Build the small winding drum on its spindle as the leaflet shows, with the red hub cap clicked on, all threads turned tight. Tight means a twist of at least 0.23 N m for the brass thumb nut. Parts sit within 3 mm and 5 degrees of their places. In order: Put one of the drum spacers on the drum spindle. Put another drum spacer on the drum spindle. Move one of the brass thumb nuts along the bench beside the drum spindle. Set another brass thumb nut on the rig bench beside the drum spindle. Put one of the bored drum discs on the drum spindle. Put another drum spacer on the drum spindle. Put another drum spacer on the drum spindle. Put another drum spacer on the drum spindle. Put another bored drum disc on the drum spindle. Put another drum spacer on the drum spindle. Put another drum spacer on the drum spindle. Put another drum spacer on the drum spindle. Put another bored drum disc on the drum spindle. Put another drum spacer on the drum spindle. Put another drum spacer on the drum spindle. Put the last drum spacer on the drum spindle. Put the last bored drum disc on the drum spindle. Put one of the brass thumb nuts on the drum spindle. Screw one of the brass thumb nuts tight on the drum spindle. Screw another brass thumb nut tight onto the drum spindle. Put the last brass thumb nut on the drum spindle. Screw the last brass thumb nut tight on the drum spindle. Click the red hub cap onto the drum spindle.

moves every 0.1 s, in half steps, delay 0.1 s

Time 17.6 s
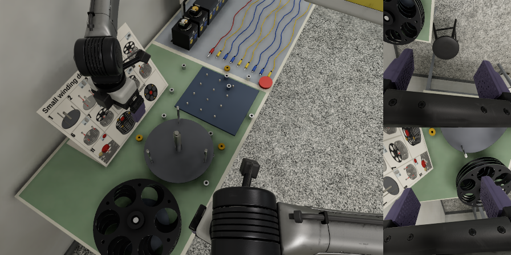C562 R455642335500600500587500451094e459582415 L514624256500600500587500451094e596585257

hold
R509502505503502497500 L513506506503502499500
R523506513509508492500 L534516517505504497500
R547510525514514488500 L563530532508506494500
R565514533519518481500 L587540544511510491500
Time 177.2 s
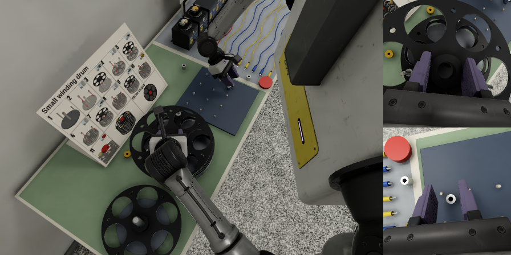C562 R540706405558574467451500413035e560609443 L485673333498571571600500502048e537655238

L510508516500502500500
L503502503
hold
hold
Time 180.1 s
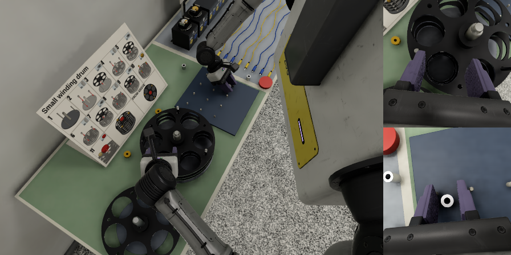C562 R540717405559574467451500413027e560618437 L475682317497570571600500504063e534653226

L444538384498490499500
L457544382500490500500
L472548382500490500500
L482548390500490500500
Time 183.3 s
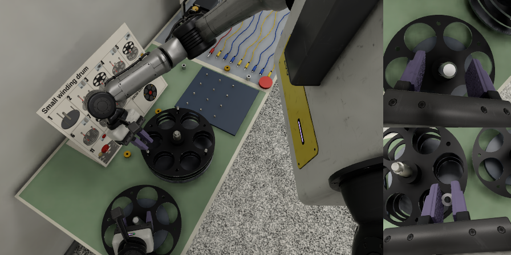C562 R465679325559574467451500413016e501635390 L459697275489571570599500516063e535646206

R500500500
hold
R503500499
R512502495
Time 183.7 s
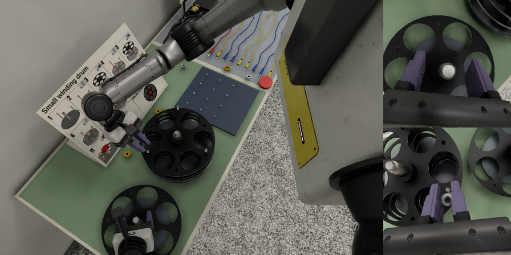C562 R463680324559574467451500413016e500635389 L459697275489570570599500516063e535646206

R522506490
R519510491
R510514495
R501518498
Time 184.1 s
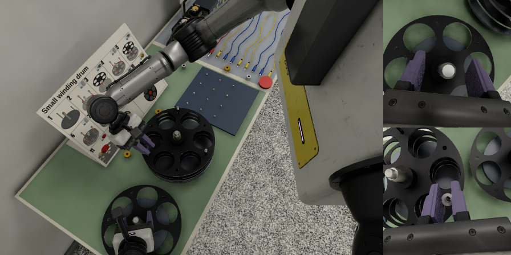C562 R467681322559574467451500413016e502636389 L459697275489571570599500516063e535646206

R500524500
R500532500
R500536500
R500534500
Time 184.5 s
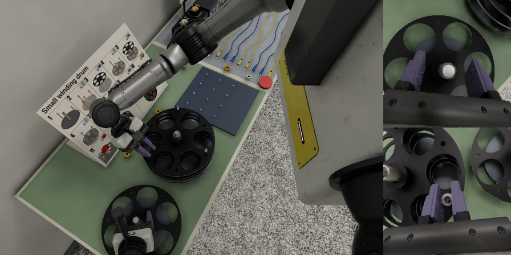C562 R467687322559574467451500413016e503637387 L459697275489571570599500516063e535646206

R500526500500500500511
R502516501
hold
hold
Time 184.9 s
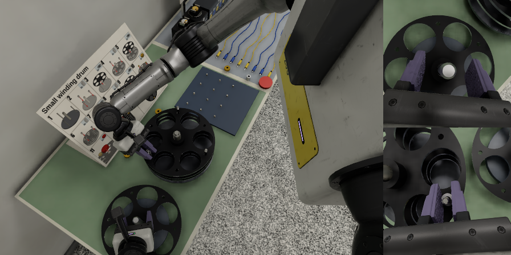C562 R467691322559574467451500413017e503638386 L459697275489571570599500516063e535646206

R500500500
hold
hold
hold
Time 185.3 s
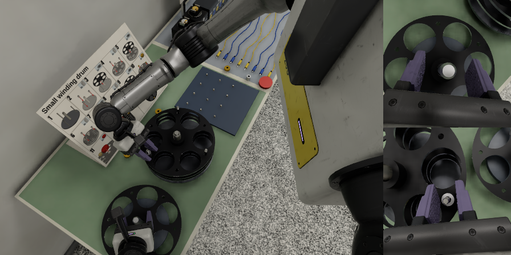C562 R467691322559574467451500413027e503638386 L459697275489570570599500516063e535646206

hold
R485478508
R476456522500500500507
R497440551
R535442576
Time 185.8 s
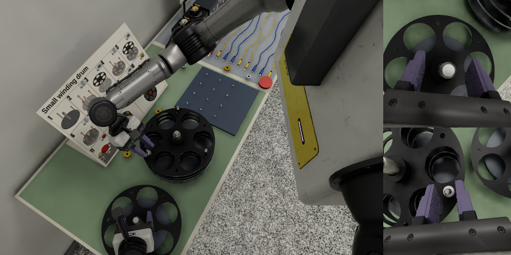C562 R464685325559574467451500413027e502637387 L459697275489571570599500516063e535646206

R572456592
R592472594
R602488595
R605502593
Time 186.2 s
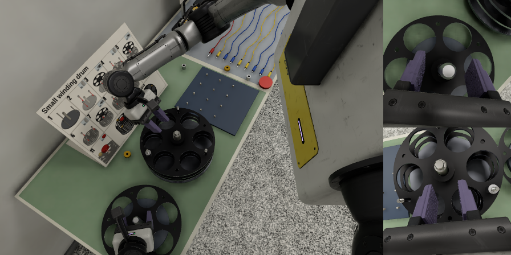C562 R478677343558574467451500413034e513635406 L459697275489570570599500516063e535646206

R604516595
R601526592
R597534591
R596540589
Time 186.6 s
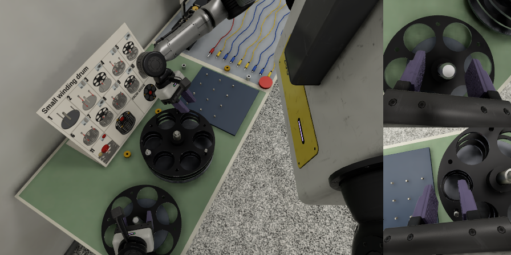C562 R499681362558574467451500413034e532628425 L459697275489570570599500516063e535646206

R595542590
R597542591
R597542591
R598542589
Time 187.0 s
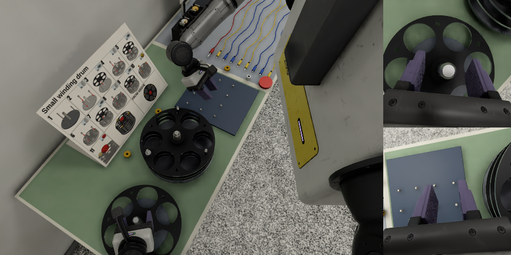C562 R517688378559574467451500413034e548617437 L459697275489570570599500516063e535646206

R596542589
R595544590502500501500
R595544590
R594542588
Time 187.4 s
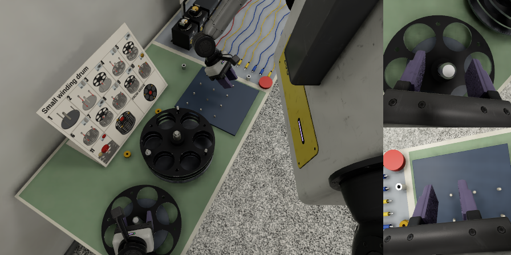C562 R539698399559574467451500413034e557606445 L459697275489570570599500516063e535646206

R593540585
R586538581
R568530563
R547520544
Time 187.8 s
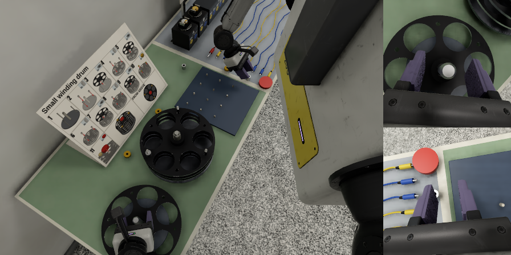C562 R557706416559574467451500413034e563599447 L459697275489570570599500516063e535646206

R523510522
hold
R500500500
hold
R501504498
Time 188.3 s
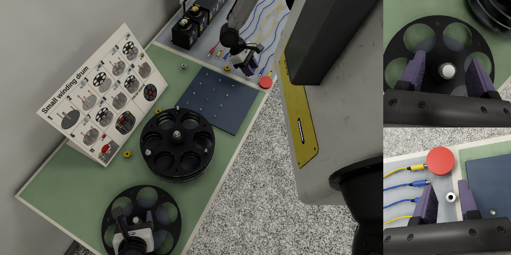C562 R562708420558574467451500413034e564599447 L459697275489570570599500516063e535646206

R501522498
R499542496500498500500e500540481
R501550496
R499546497
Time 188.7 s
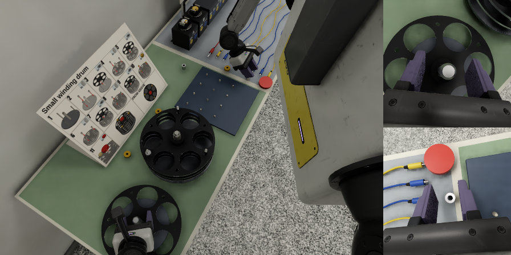C562 R562712419559574467452500413034e565603445 L459697275489570570599500516063e535646206

R500528500
hold
R499500502
R499500502500500500466
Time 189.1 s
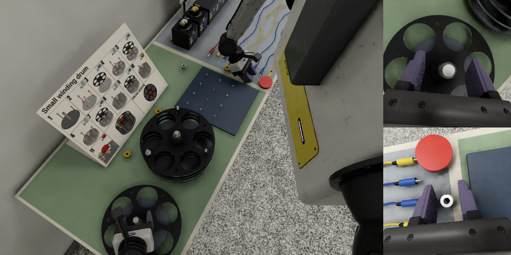C562 R562719419559574468452500412034e565609442 L459697275489571570599500516063e535646206

R500500500
hold
hold
hold
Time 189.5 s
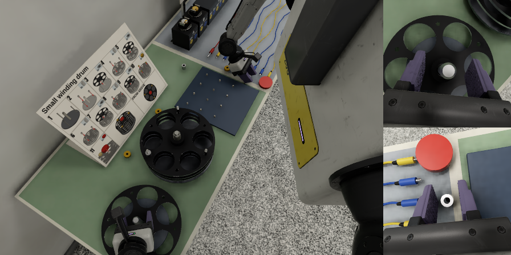C562 R562719419559574468452500412029e565609442 L459697275489570570599500516063e535646206

hold
hold
hold
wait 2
R498474499
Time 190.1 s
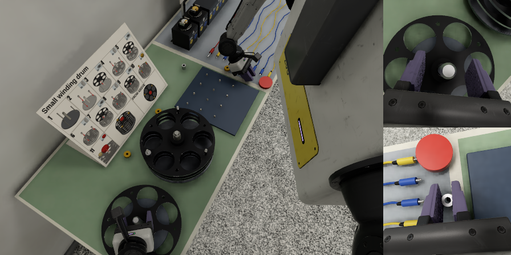C562 R562719419559574468452500412017e565609442 L459697275489570570599500516063e535646206

R492448493500502500500
R462434475500504500500
R431436451500508500500
R409444430498510499500
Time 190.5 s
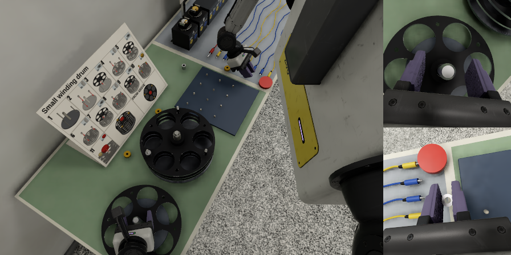C562 R559710417558574467451500413017e564602446 L459697275489570570599500516063e535646206

R402452423498510499500
R399458422498510499500
R398460424500510500500
R397460422500510500500
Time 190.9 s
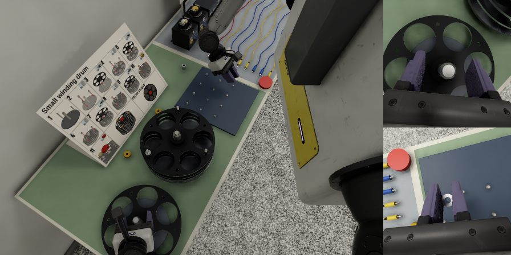C562 R537699401556574463444500417017e558602446 L459697275489570570599500516063e535646206

R397462422500510500500
R397462422500510500500
R399462422500510500500
R397462422499510502500
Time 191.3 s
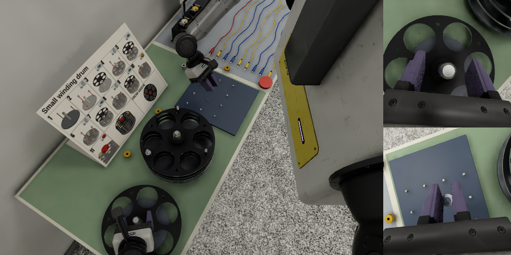C562 R516691385553574459439501421017e551611442 L459697275489571570599500516063e535646206

R397462422497512501500
R402464425498510499500
R408466432500510500500
R427474446500508500500
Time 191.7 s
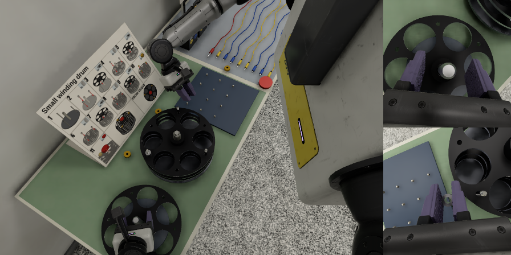C562 R495683369550574455433500426017e539622433 L459697275489571570599500516063e535646206

R451482462
R478492483500502500500
R494496494
hold
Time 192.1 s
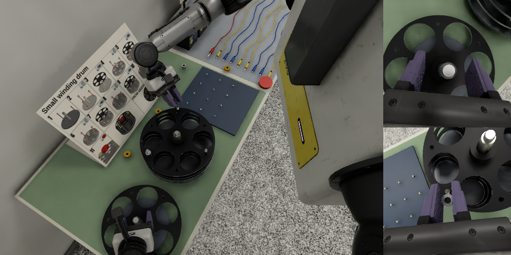C562 R486680363548574454431500428017e531626427 L459697275489571570599500516063e535646206

hold
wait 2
R511504493
R519508487
R518514489
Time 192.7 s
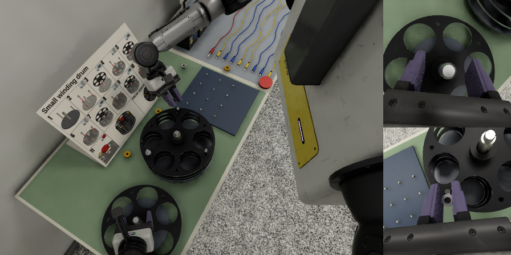C562 R487680362548574454431500428017e531626427 L459697275489570570599500516063e535646206

R508520496
R500532500
R498542499
R501542498
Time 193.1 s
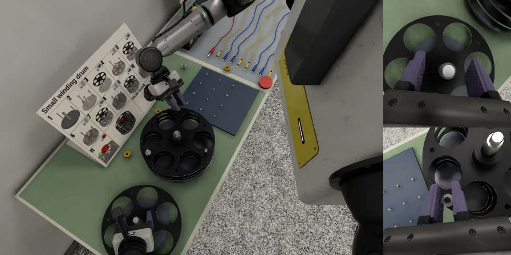C562 R489684361548574454431500428017e533628426 L459697275489570570599500516063e535646206

R500534500500500500510
R500518500
hold
R500500500
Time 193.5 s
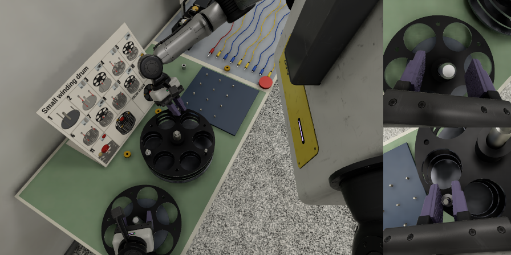C562 R489691361549574453431500428021e532630423 L459697275489571570599500516063e535646206

hold
hold
R488478513
R478460531502506501507
R472464564501530503500
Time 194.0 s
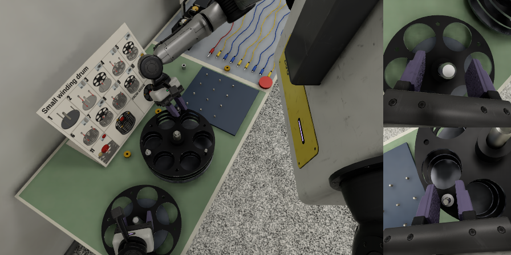C562 R489690361549574453431500428027e532630424 L459697275489571570599500516063e535646206

R480488590500554500500
R495514603500572500500
R503532604500580500500
R505540604500584500500
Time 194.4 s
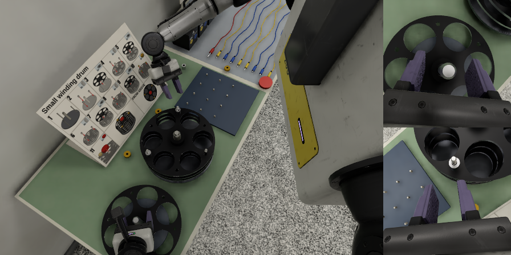C562 R485686377531574441412500453034e541622433 L459697275489570570599500516063e535646206

R505542606500582500500
R502542607499582502500
R504544608499584502500
R506544609500584500500
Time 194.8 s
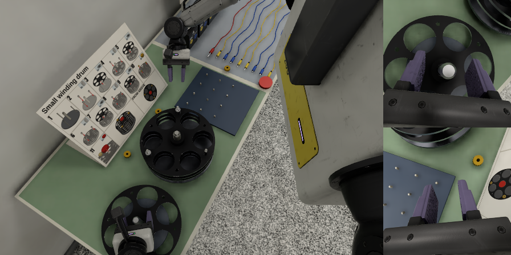C562 R485694399493574433400500510034e557616439 L459697275489570570599500516063e535646206

R505544611500584500500
R505542611502582501500
R507542607502578501500e539514483
R507534586500564500500
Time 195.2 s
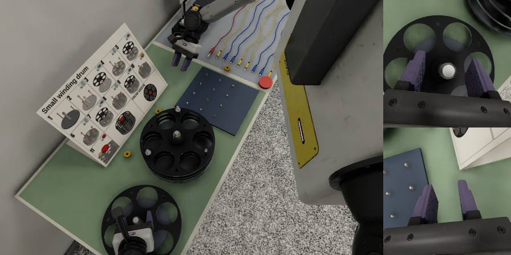C562 R486703422458574448423500563034e568616437 L459697275489570570599500516063e535646206

R506524563500546500500
R503514532500524500500
hold
hold
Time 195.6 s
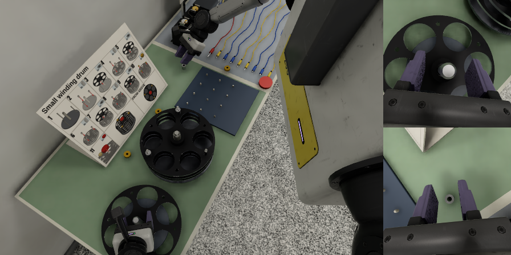C562 R488708436443574465448500586034e572619434 L459697275489570570599500516063e535646206

hold
R501522498
R503544497
R502554494
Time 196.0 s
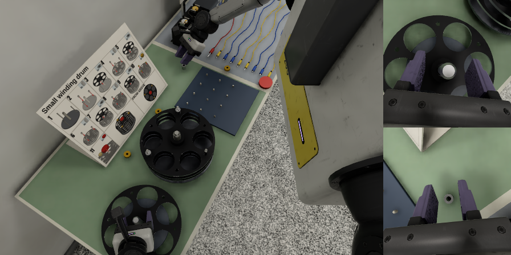C562 R488709436443574466449500586034e572620433 L459697275489570570599500516063e535646206

R501546496
R500526500
R500510500
hold
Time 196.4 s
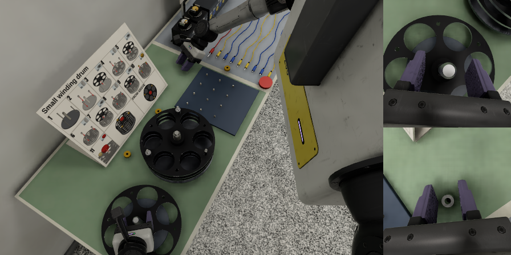C562 R488718435442574465449500586034e569628427 L459697275489571570599500516063e535647206

R500500500500500500466
hold
hold
hold
hold
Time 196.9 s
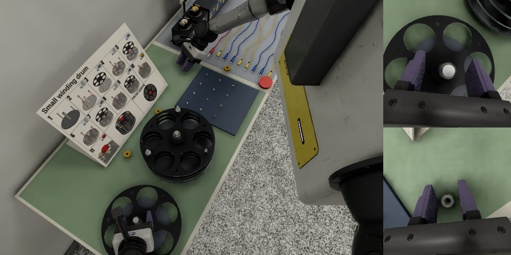C562 R488719435443574465449500586030e568628427 L459697275489570570599500516063e535647206

hold
hold
hold
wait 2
R501474498
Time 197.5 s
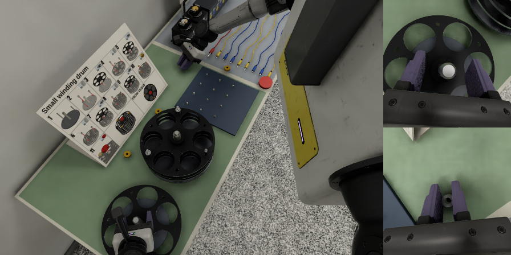C562 R488719435443574465449500586017e569628427 L459697275489570570599500516063e535647206

R502446488500496500500
R509434452502480501500
R516438409500462500500
R522448375498452499500
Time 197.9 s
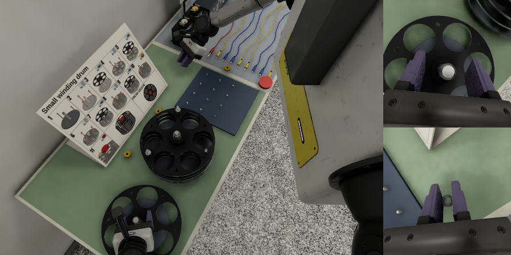C562 R489708429446575461441499581017e573620433 L459697275489570570599500516063e535646206

R523454367498448499500e489456534
R523456367498446499500
R525456367498444499500
R525458367500444500500
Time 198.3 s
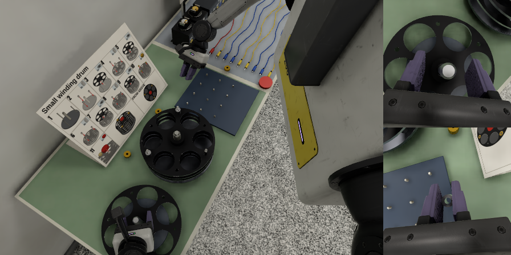C562 R494699402463575444416500555017e571611440 L459697275489570570599500516063e535647206

R525460365500444500500
R525462367498446499500
R525464367498446499500
R525468367500446500500
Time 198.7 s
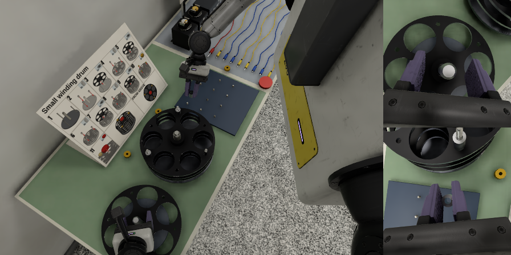C562 R499691375487574435402500520017e564611441 L459697275489570570599500516063e535647206

R525470365500444500500
R525472367500444500500
R524472369500446500500
R525474374500448500500
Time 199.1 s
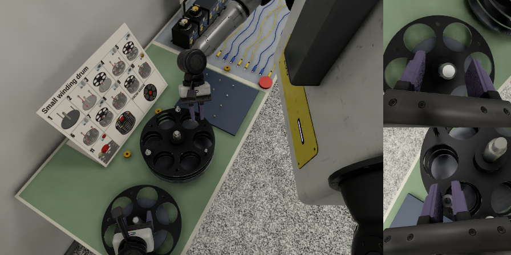C562 R504685348513575435402500481017e556623434 L459697275489571570599500516063e535647206

R522476381498452499500
R518480409498462499500
R511486438500474500500
R507492471500486500500
